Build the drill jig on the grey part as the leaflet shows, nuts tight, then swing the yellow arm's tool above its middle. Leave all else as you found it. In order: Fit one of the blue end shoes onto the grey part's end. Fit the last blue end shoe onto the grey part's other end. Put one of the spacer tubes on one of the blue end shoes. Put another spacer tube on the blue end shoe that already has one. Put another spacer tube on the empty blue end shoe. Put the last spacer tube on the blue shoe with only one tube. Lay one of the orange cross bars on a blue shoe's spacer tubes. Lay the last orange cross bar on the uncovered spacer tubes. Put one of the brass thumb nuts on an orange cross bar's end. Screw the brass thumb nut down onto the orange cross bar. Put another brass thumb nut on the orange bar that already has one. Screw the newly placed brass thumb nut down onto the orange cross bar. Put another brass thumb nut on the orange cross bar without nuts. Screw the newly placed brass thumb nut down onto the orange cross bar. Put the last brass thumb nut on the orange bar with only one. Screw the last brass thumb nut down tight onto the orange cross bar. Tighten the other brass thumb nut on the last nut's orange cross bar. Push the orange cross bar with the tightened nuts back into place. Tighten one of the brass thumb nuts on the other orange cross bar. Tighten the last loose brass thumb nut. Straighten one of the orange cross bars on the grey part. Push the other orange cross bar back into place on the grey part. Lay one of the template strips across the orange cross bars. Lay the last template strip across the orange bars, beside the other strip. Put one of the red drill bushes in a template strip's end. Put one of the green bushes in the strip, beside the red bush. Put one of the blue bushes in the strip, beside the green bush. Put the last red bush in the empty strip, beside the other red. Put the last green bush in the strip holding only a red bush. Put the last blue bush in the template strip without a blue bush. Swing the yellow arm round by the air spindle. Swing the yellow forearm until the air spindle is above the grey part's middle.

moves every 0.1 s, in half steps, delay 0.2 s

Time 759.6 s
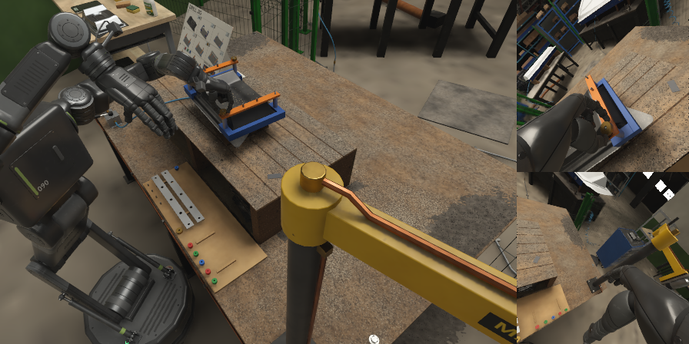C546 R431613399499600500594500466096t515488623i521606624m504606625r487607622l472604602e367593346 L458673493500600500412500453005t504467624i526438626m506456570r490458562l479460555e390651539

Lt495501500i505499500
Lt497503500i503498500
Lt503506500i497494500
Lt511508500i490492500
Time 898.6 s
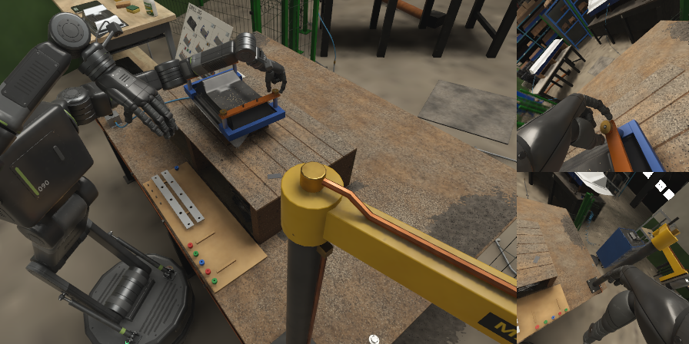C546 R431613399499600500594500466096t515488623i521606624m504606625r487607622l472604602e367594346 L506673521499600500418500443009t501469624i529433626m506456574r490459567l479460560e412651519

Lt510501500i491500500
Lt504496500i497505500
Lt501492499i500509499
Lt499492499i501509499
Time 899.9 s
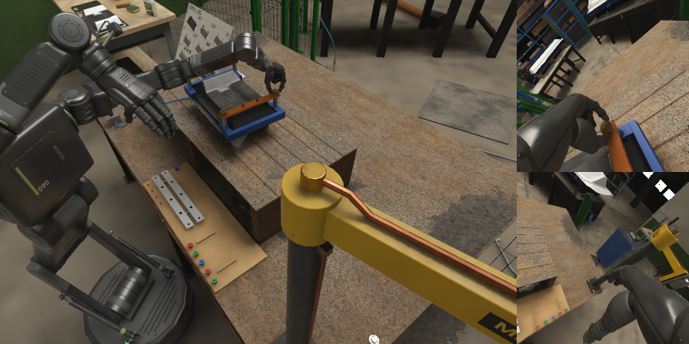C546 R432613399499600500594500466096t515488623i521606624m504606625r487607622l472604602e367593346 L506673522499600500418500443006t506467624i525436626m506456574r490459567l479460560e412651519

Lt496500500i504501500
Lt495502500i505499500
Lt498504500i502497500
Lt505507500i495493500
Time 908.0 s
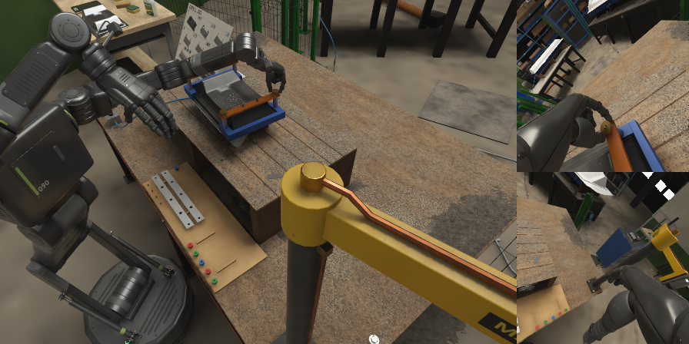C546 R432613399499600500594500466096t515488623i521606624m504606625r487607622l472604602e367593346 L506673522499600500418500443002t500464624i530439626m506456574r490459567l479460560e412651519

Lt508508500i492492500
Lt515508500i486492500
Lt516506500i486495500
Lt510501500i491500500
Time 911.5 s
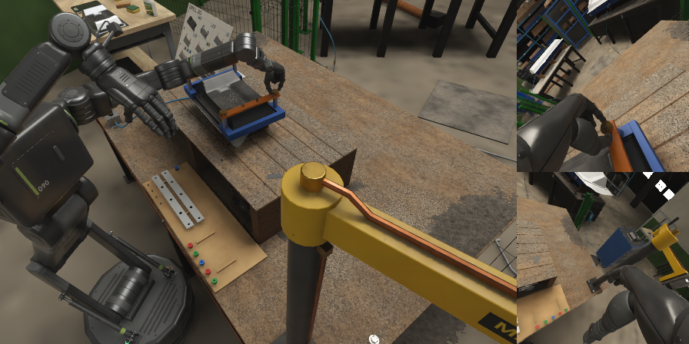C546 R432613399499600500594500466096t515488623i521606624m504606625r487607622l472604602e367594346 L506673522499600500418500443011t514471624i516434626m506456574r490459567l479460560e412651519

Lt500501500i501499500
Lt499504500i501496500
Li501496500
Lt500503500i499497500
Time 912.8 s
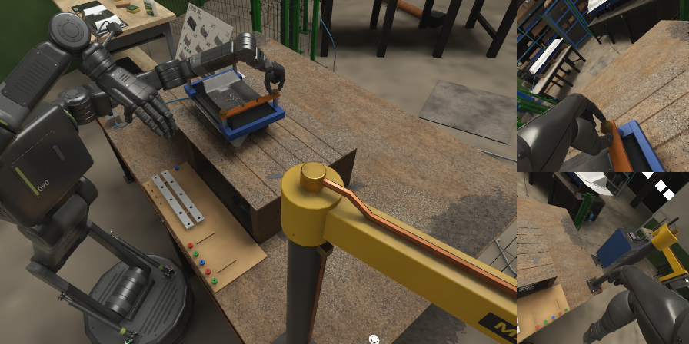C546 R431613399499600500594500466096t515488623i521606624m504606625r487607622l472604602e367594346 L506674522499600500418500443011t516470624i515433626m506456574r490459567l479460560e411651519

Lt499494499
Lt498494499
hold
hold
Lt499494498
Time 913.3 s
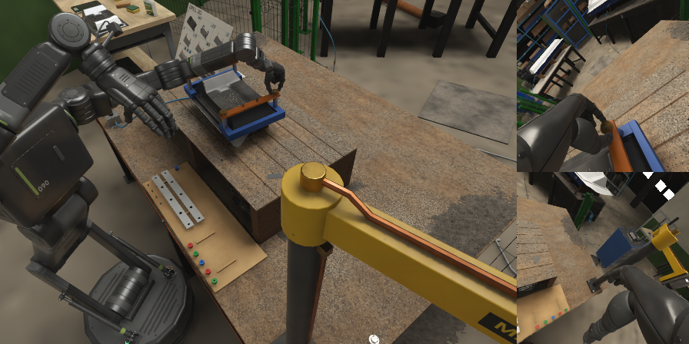C546 R431613399499600500594500466096t515488623i521606624m504606625r487607622l472604602e367594346 L506674522499600500418500443011t515470625i515433626m506456574r490459567l479460560e412651519

hold
Lt500494499
Lt500498499i500502499
Lt500503500i500497500
Lt500505500i500495500
hold
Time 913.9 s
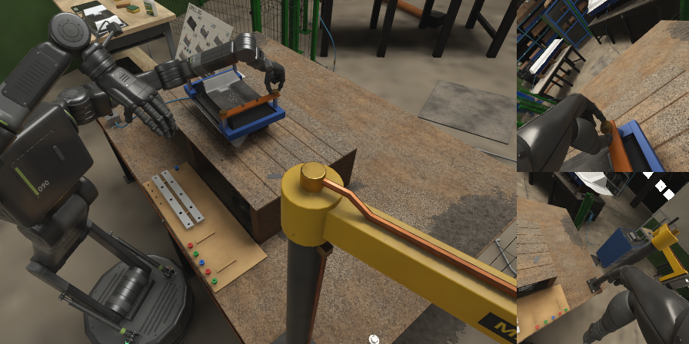C546 R432613399499600500594500466096t515488623i521606624m504606625r487607622l472604602e367594346 L506674522499600500418500443012t515471624i515432626m506456574r490459567l479460560e412651519

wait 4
Lt500501500i500501500r500501499
Ll500501499
Lt500497500i500503500
Lt500495500i500507500
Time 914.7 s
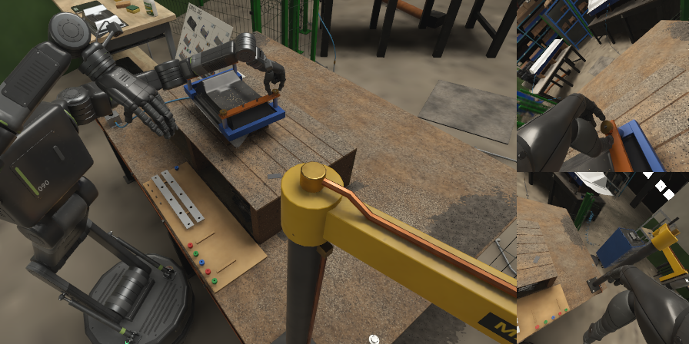C546 R432613399499600500594500466096t515488623i521606624m504606625r487607622l472604602e367594346 L506674522499600500418500443018t515476624i515429626m506456574r490459566l479460560e411651519

Lt500495500
Lt500495500i500507500
Lt500499500i500505499
Lt500495499i501508498m500500498r500500498l500500499
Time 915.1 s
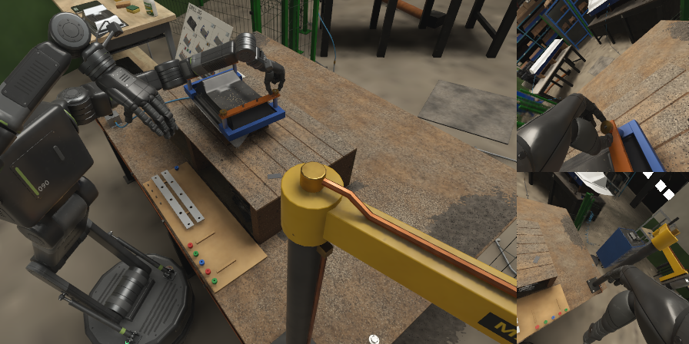C546 R432613399499600500594500466096t515488623i521606624m504606625r487607622l472604602e367594346 L506674522499600500418500443012t515472625i515434626m506456574r490460566l479461559e411651519

Lt500495498m500500497r500500497l500500498
Lm500500497r500500497l501500497
Lm500500497r500500497
Lm500500497l500499498
Lm500500497r500499498
hold
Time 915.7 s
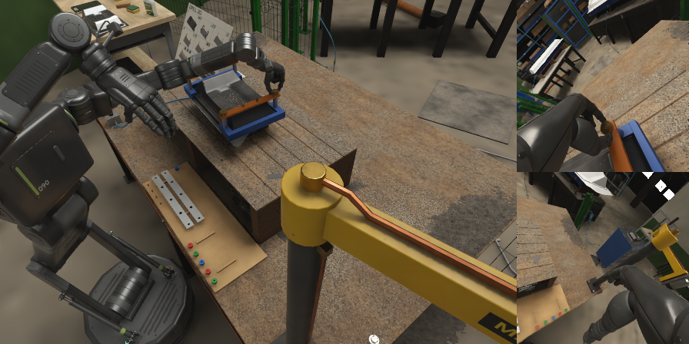C546 R432613399499600500594500466096t515488623i521606624m504606625r487607622l472604602e367593346 L506674522499600500418500443011t515471624i515435626m507456570r490460562l479461556e411651519

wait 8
Lt500497499i500503499m500500501r500500501l500500501
Lt500504500i500496500m500500502r500500502l500500502
Lt500505500i500495500m500500503r500500503
Lm500500503l500500502
Lt501502500i499499500m500500503r500500502l500500502
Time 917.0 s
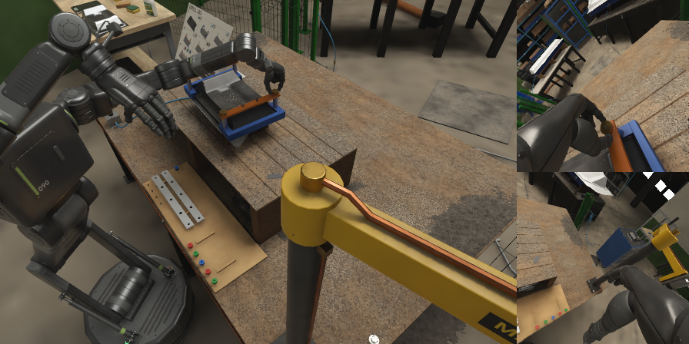C546 R431613399499600500594500466096t515488623i521606624m504606625r487607622l472604602e367593345 L506674522499600500418500443016t515474624i515431626m507456570r491459563l478460557e411651519

Lt502500500i499500500r500500502
Lt502499500i500501500l501500502
Lt501497500i500503500m500499501r500500502
Lt500493499i501507499m500499502
Lt500491499i501510499
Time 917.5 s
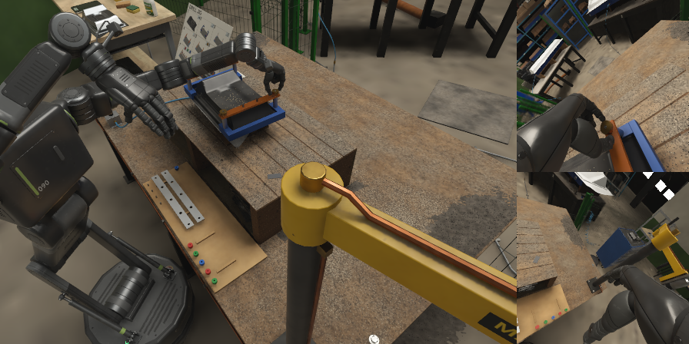C546 R432613399499600500594500466096t515488623i521606624m504606625r487607622l472604602e367594346 L506674522499600500418500443017t517475624i515431626m507456573r491459566l479460560e411651519

Lt498493499
Ll500500501
Lt496494499i502507499r500500501
Lt495494499i505508498
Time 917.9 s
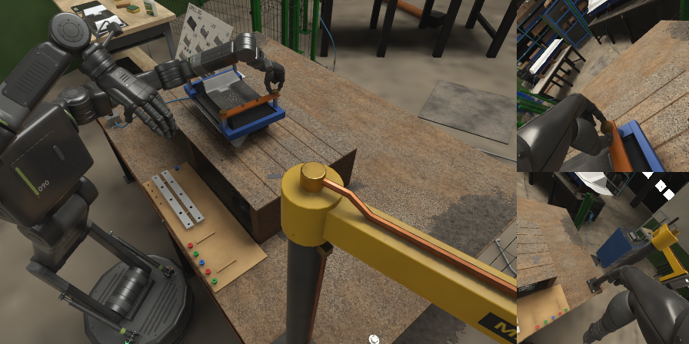C546 R432613399499600500594500466096t515488623i521606624m504606625r487607622l472604602e367594346 L506674522499600500418500443011t516471624i515434626m507455575r491459567l479460560e412651519

Lt494493499i506508498
Lt493492499i506509498
Lt494491499i505510498
Lt496490499i504511498
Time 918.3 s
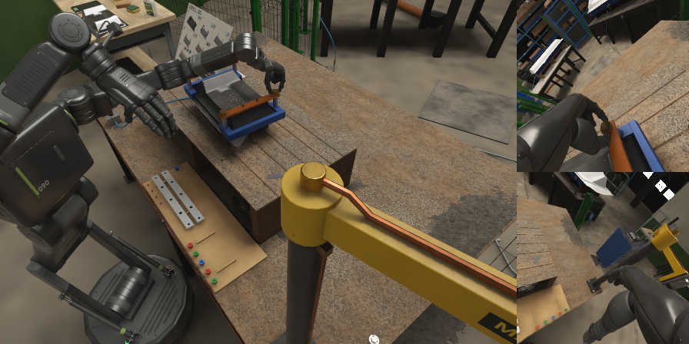C546 R432613399499600500594500466096t515488623i521606624m504606625r487607622l472604602e367593346 L506674522499600500418500443009t509469624i522435626m507455575r491459568l479460561e412651519

Lt497491499m500500501
Lt496498500i503503500
Lt495502500i504500500
Lt495503500i504499500
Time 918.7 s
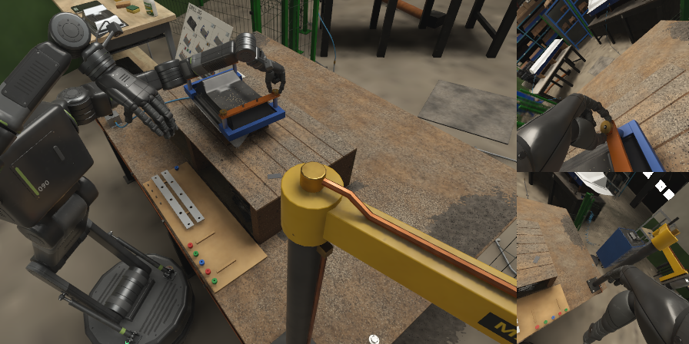C546 R432613399499600500594500466096t515488623i521606624m504606625r487607622l472604602e367593346 L506674522499600500418500443003t502464624i529439627m507455576r491459568l479460561e412651519

Lt499505500i499496500
Lt507508500i492493500
Lt514508500i486492500
Lt516506500i486495500
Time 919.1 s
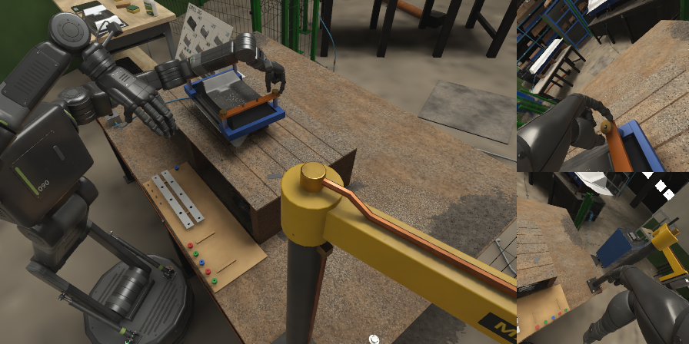C546 R431613399499600500594500466096t515488623i521606624m504606625r487607622l472604602e367593346 L506674522499600500418500443010t501470624i529435627m507455576r491459568l479460561e411651519

Lt511501499i491500499
Lt505496499i497505499
Lt501492499i500509499
Lt500492499i501509499
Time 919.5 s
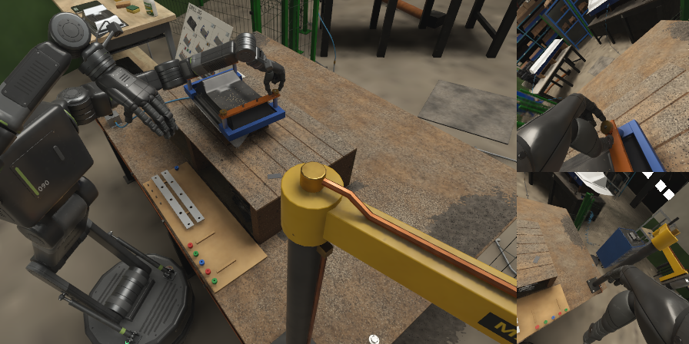C546 R432613399499600500594500466096t515488623i521606624m504606625r487607622l472604602e367594346 L506674522499600500418500443015t516474624i515432626m507455576r491459568l479460561e411651519

Lt498494499
Lt497495499i502507499
Lt496494499i504507499
Lt494493499i505508498
Lt494492499i506509498
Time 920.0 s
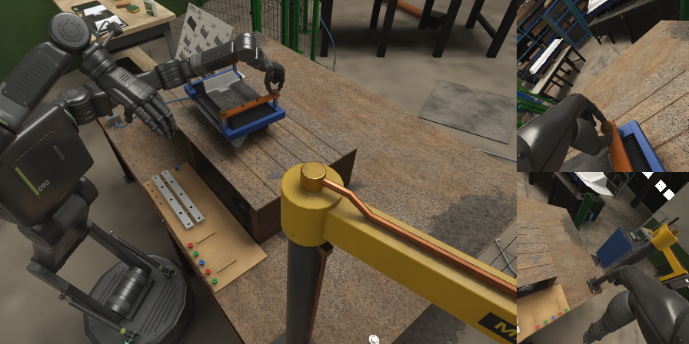C546 R432613399499600500594500466096t515488623i521606624m504606625r487607622l472604602e367594346 L506674522499600500418500443011t515470624i516434627m507455576r491459568l479460561e412651519

Lt494491499i506510498
Lt495491499i504510498
Lt496491499i502511498
Lt498492499
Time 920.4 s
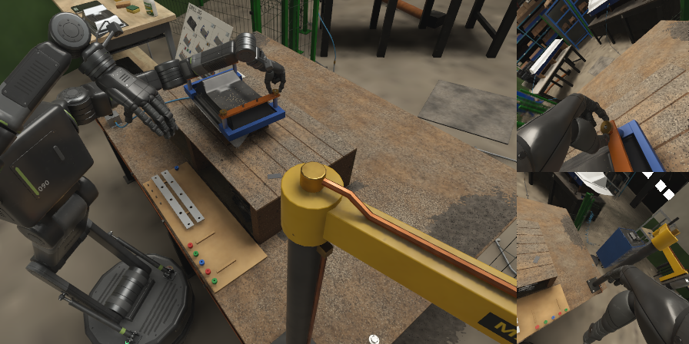C546 R432613399499600500594500466096t515488623i521606624m504606625r487607622l472604602e367593346 L506674522499600500418500443007t506467624i525436627m507455576r491459568l479460561e412651519

Lt495500500i503502500
Lt495503500i504499500
Lt497505500i502497500
Lt504507500i496494500
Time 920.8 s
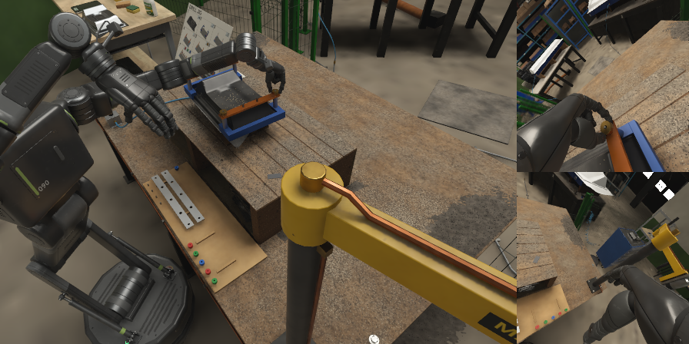C546 R432613399499600500594500466096t515488623i521606624m504606625r487607622l472604602e367593346 L506674522499600500418500443003t500465624i530439627m507455576r491459568l479460561e412651519

Lt512509500i489492500
Lt516507500i485494500
Lt513503499i488498499
Lt507498499i494503499
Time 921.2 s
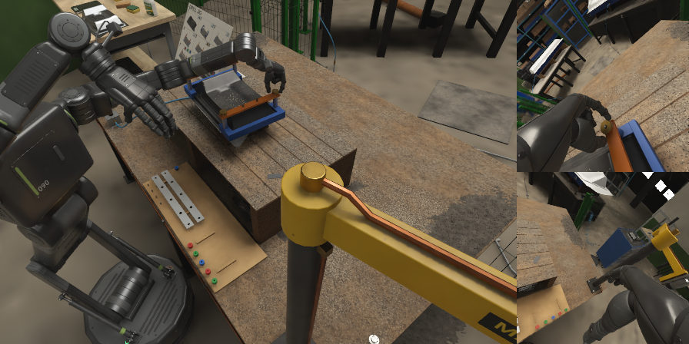C546 R431613399499600500594500466096t515488623i521606624m504606625r487607622l472604602e367593346 L506674522499600500418500443015t507473624i523432627m507455576r491459568l479460561e411651519

Lt502493499i499507499
Lt501491499i501509499
Lt498493499
Li502507499
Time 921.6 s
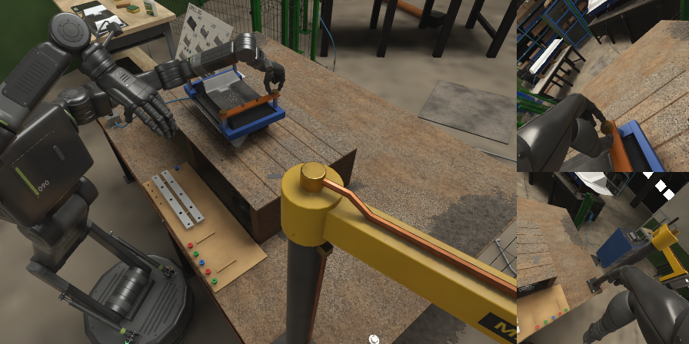C546 R432613399499600500594500466096t515488623i521606624m504606625r487607622l472604602e367594346 L506674522499600500418500443012t516471623i515433626m507455576r491459568l479460561e411651519

Lt496495499i503507498
Lt495494499i505508498
Lt494493499i506509498
Lt494492499i506510498
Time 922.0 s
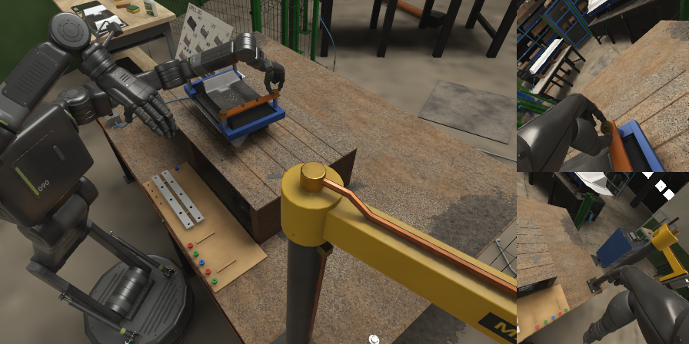C546 R432613399499600500594500466096t515488623i521606624m504606625r487607622l472604602e367594346 L506674522499600500418500443011t514470624i517434626m507455576r491459568l479460561e411651519

Lt495491499i505510498
Lt496491499i503511498
Lt498491499
Lt495499500i502503500
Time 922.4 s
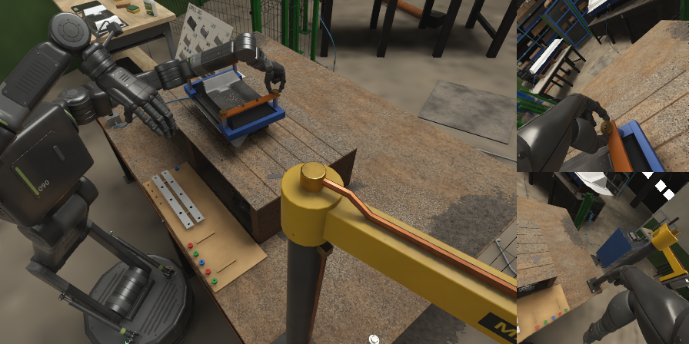C546 R432613399499600500594500466096t515488623i521606624m504606625r487607622l472604602e367593346 L506674522499600500418500443006t505467624i526437626m507455576r491459568l479460561e412651519

Lt495502500i504500500
Lt495503500i503499500
Lt501506500i499496500
Lt509508500i492492500
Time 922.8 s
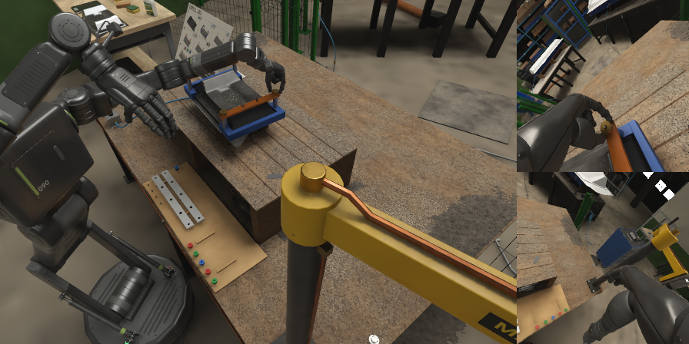C546 R432613399499600500594500466096t515488623i521606624m504606625r487607622l472604602e367593346 L506674522499600500418500443004t499466624i531439626m507455576r491459568l479460561e411651519

Lt515508500i485492500
Lt515506500i486495500
Lt510500500i492501500
Lt504495499i498506499
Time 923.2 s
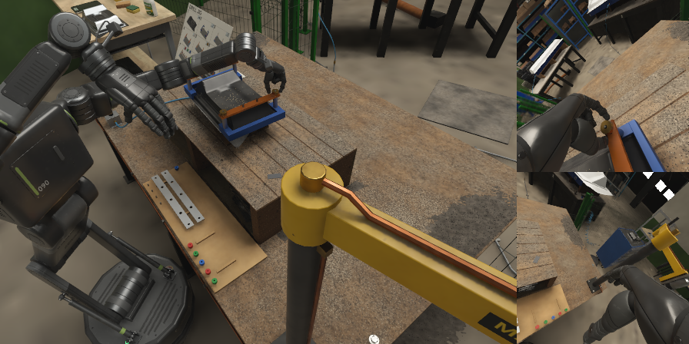C546 R431613399499600500594500466096t515488623i521606624m504606625r487607622l472604602e367593346 L506674522499600500418500443017t510474624i520430627m507455576r491459568l479460561e411651519

Lt501491499i501510499
Lt498492499i501509499
hold
Lt497494499i502507498
